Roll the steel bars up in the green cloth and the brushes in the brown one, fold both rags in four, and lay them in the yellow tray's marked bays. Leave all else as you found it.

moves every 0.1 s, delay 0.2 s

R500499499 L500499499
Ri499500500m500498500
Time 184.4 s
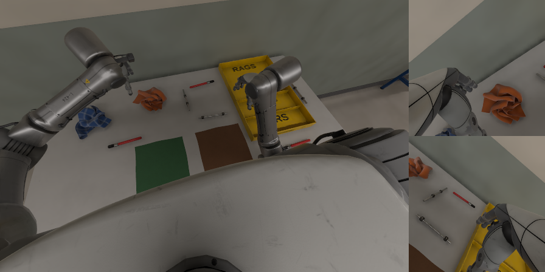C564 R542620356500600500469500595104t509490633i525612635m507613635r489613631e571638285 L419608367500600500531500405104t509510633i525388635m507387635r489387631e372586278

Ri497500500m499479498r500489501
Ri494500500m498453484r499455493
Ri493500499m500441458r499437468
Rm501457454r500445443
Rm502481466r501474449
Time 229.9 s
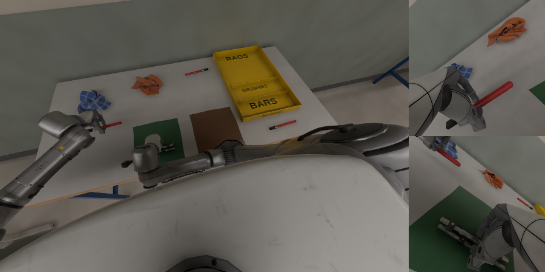C564 R441662309500600500479500598008t517534622i518569624m507548574r489545566e531634294 L373651335500600500532500405002t518462622i519436623m507452568r489454561e360598224

Rm500500502 Lt499495499
Rm500500502 Lt499495498
Lt499495498
Rt500499500 Lt499495498
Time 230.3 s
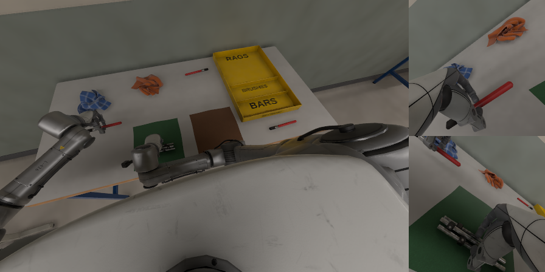C564 R441662309500600500479500598009t517533622i518569624m507547579r489544571e531634294 L373651335500600500532500405002t518462622i519436623m507452568r489454561e360598224

R501498500t499495500i499504500 L501498499t499495498
R501495500 L502497499t499495498
R501491499 L504496498t499495498
R502487499 L505496497t499495499
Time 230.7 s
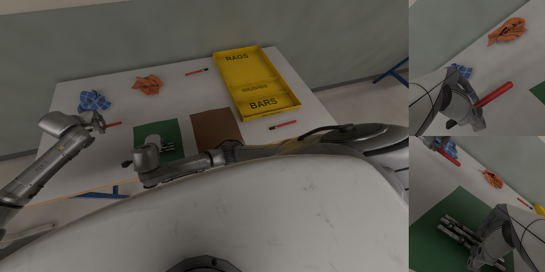C564 R441662309500600500479500598012t516531622i518571624m507547580r489544571e531634294 L373651335500600500532500405002t518462622i519436623m507452568r489454561e360598224

R502484500i500501500e496497506 L506495497t499495499
R503483500 L507495497t499495499
R508484502 L509495497t499495498
R516486505 L512495497500501500500t499495498
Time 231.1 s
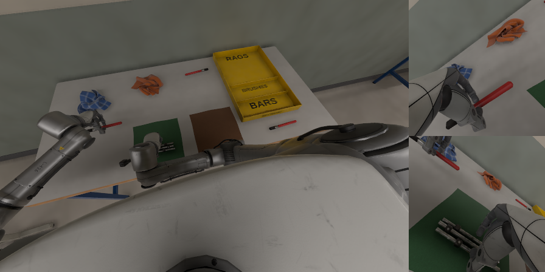C564 R441656309500600500479500598016t516528622i517574624m507547580r489544571e530633296 L375649334500600500532500405002t518462622i519436623m507452568r489454561e360598224

R526489509500499500500 L516495498t499495498
R535492512 L519495499t499495498
R540493515e534501512 L521496499t499495498
R542493516e537499512 L521496499500501500500t499495498
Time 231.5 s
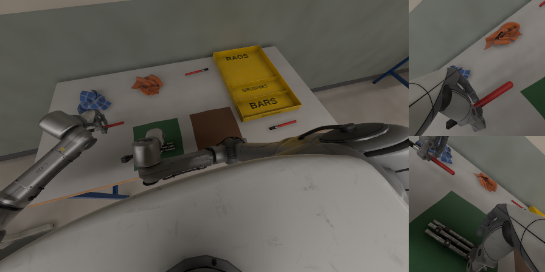C564 R449651312500600500478500598016t516528622i517574624m507547580r489544571e538634298 L380648333500600500531500405002t518462622i519436623m507452568r489454561e361599224

R543494516e539499510 L521496499t499495499
R543494515e540498508 L521496499500501500500t499495499
R543494515 L522496498t499495499
R543494516 L521496499500501500500t499495498
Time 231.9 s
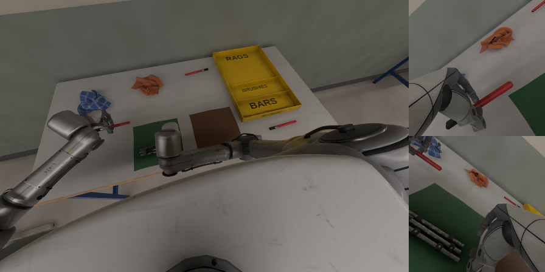C564 R466649319500600500478500598016t516528622i517574624m507547580r489544571e554633302 L388647333500600500531500405002t518462622i519436623m507452568r489454561e363602226

R544494516 L522496499t499495498
R544494516e544490505 L521496499499501500500t499495498
R543494515500499500500e546487505 L523496499t499495498
R543494515e546486502 L524496499500501500500t499495498
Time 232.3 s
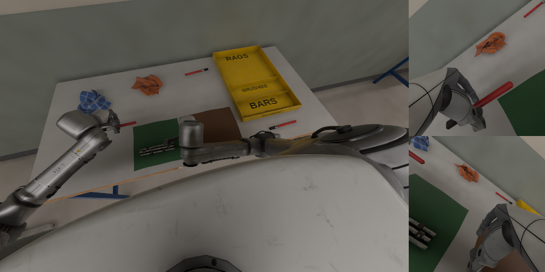C564 R484646326500600500478500597016t516528622i517574624m507547580r489544571e572631303 L397645332501600500529500404002t518462622i519436623m507452568r489454561e365605229

R544496512e548485497 L528498499t499495498
R545497510500499499500 L534498499500501500500t499495499
R546498508 L539498499t499495499
R546499508500499500500 L542499499500501500500t499495499
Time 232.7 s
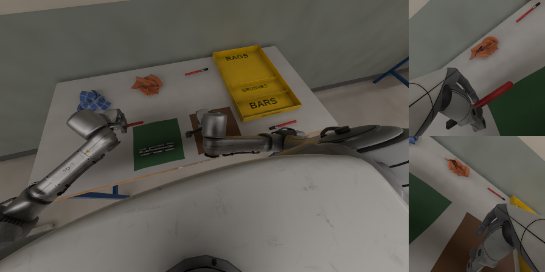C564 R502644332500600500477500597016t516528622i517574624m507547580r489544571e593624302 L407644332501600500528500404002t518462622i519436623m507452568r489454561e369610234

R545499507e547482474 L543500499500501500500t499495498e520515521
R542499506501498500500e519516434 L542500499t499495498
R534500504501499500500e490538418 L532500499t499495498
R520501500e484528446 L515500498500501500500t499495498
